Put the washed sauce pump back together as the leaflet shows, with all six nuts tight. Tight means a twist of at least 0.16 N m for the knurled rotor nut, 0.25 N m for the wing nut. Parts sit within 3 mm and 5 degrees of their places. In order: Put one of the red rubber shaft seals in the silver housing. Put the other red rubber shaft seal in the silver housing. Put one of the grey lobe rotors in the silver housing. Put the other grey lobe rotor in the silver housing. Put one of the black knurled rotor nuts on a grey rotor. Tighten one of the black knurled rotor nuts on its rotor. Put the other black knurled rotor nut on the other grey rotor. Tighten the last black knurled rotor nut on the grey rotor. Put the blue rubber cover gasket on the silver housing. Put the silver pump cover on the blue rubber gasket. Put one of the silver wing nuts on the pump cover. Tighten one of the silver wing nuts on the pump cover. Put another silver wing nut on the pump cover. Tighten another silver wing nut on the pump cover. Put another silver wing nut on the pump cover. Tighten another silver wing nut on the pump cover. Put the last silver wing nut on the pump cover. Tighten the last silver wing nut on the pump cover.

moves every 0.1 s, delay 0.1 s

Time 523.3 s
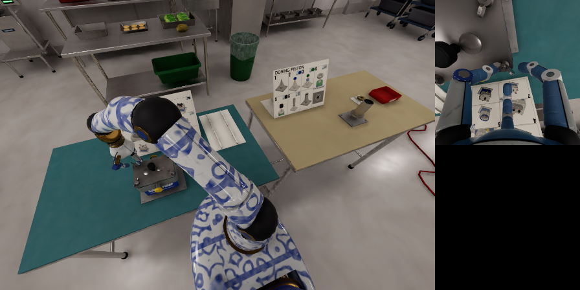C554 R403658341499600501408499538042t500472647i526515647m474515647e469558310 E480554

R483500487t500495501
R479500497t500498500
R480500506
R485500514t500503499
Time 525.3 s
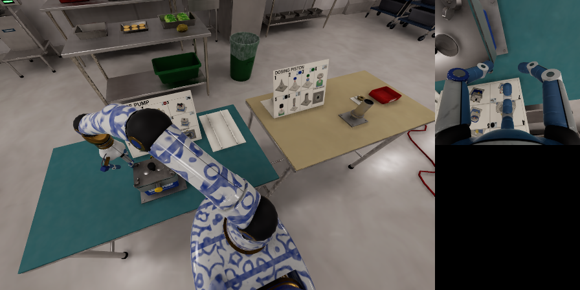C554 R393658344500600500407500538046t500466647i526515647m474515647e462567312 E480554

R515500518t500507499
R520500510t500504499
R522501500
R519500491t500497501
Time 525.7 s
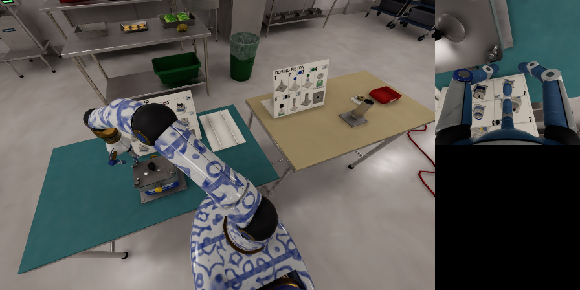C554 R400659347499600500407499538040t500476645i526515647m474515647e467563313 E480554

R513500483
R503500479t500494502
R494500480t500494501
R488500485t500494501
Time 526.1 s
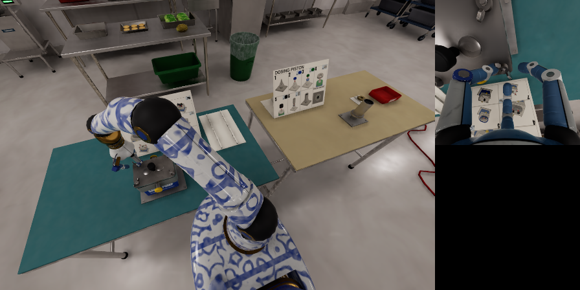C554 R402659340499600500407499538043t500471647i526515647m474515647e468559310 E480554

R486500493
R489499499
Rt500502500
R499500500
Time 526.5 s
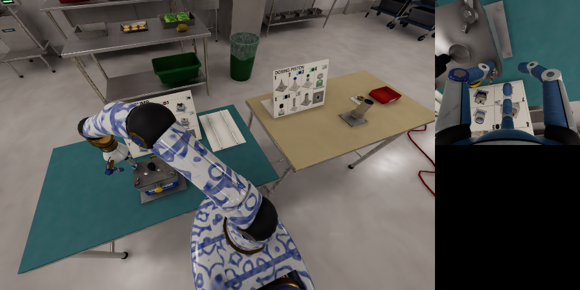C554 R398659338500600500407500538046t500466647i526515647m474515647e466561309 E480554

Rt500504499
Rt500505499
Rt500505499
R497499501t500505499
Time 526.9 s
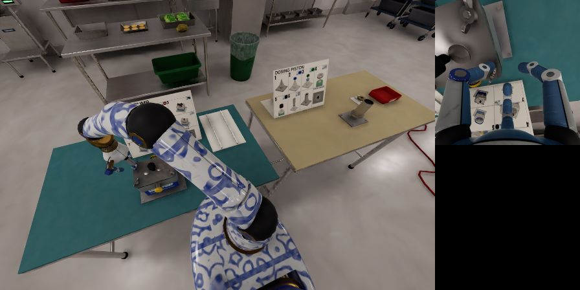C554 R398659338500600500407500538045t500467647i526515647m474515647e466561309 E480554

R494499504t500505499
R492499505t500506498
R493499505
R494499506t500507498
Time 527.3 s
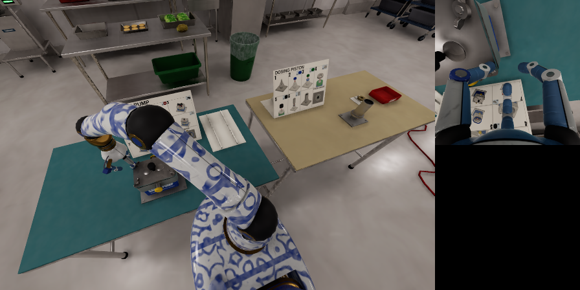C554 R395659340500600500407500538046t500466647i526515647m474515647e464564310 E480554

R494499508t500509498
R496500512500510500500t500511497
R498500517501522500500t500513497
R499500516501520501500t500515496
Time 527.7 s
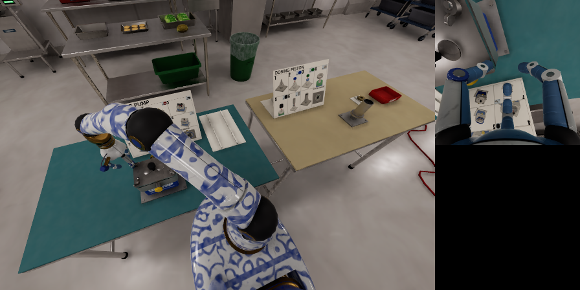C554 R394659343500600499415501553049t500462648i526515647m474515647e462566311 E480554

Rt500518495
Rt500520495
Rt500522494
R499500508501500500500t500524493
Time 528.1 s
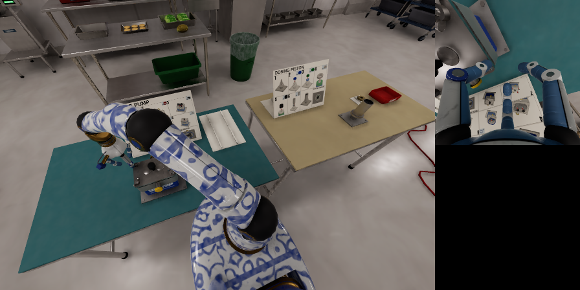C554 R394659344500600499420500560049t500461648i526515647m474515647e462566312 E480554

R501500512501510500500t500525492
R504500518501523501500t500526492
R506500520501525501500t500527491
R506499520502521500500t500529491
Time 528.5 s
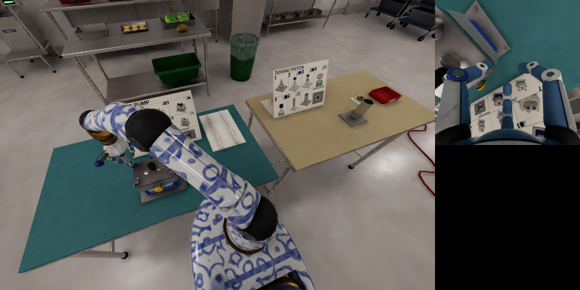C554 R396659347499600498439501579049t500462648i526515647m474515647e462566312 E480554

R504499517502512500500t500530490
R502500515502504500500t500532489
Rt500533488
Rt500535487
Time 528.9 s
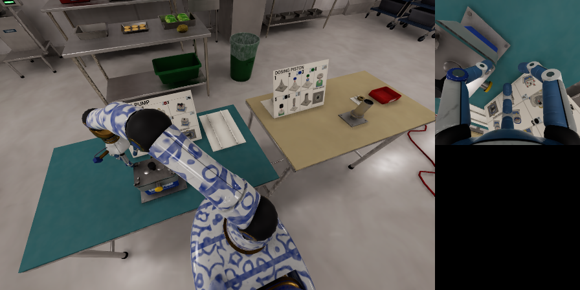C554 R396659348500600499449501586049t500462648i526515647m474515647e462566312 E480554

Rt500533487i503502500m497502500
R501500505t500529488i508504500m492505500
R501499494t500523490i512507500m488507500
R499494493t500515492i513508500m487508500
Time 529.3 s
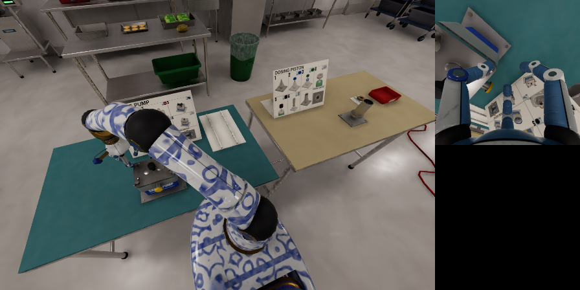C554 R397659345500600500449500586055t500469645i532519647m468519647e463565309 E480554

R499488497t500508495
R500484501t500501497
R502481501t500490502
R504474501t500481505
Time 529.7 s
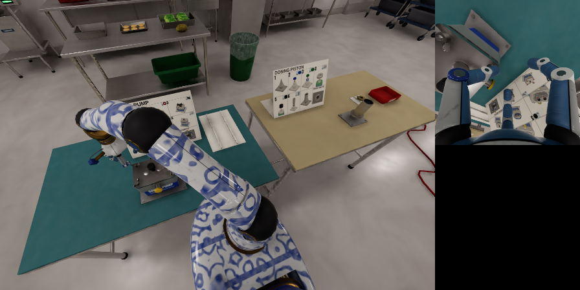C554 R397652344500600500448499586066t500472641i541524647m459524647e464561307 E480554

R508466501t500481505
R513463501t500487503
R517464502t500493501
R516471502
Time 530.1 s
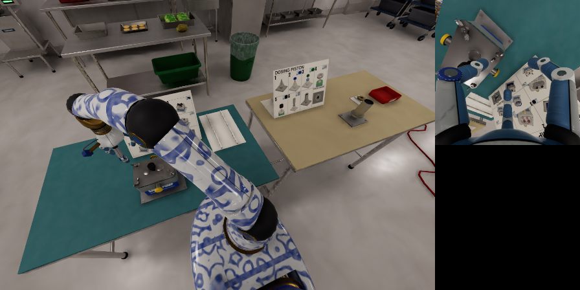C554 R402637345499600501448499585079t500453646i541524647m459524647e471553305 E480554

R513480502
R508489501
hold
hold
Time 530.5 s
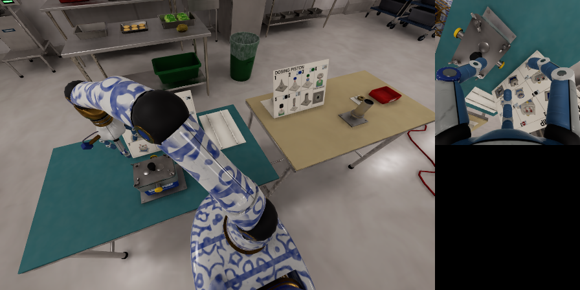C554 R406631345499600500448499585080t500452646i541524647m459524647e474550304 E480554

hold
hold
hold
hold
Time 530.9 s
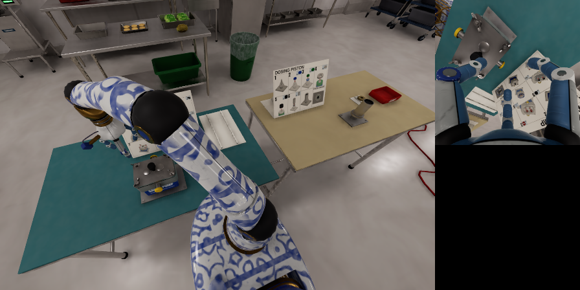C554 R406631345500600500448500585080t500452646i541524647m459524647e474550304 E480554

hold
hold
hold
hold
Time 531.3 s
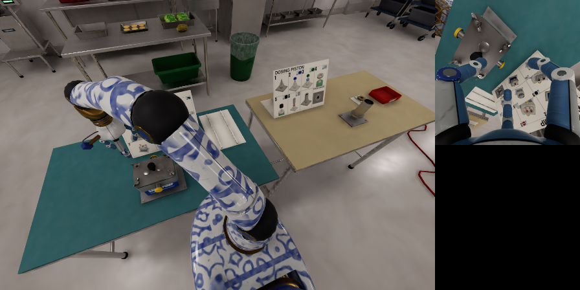C554 R406631345500600500448500585080t500452646i541524647m459524647e474550304 E480554

done
